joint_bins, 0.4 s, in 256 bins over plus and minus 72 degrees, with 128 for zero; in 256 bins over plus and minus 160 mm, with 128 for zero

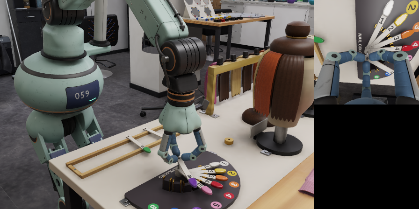R joints 12 56 64 4 54 18, 601 -124 53, -3 3 -100, 85 -52 -5, 11, tips 0 -12 131, 13 7 132, -12 6 133. Torso joints 274. Base. Camera 995 -644 448, -62 70 -36, 75 67 1

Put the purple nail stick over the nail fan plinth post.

128 128 128 128 128 128 0 128 128 128 128 128 128 128 128 128 128 128 128 128
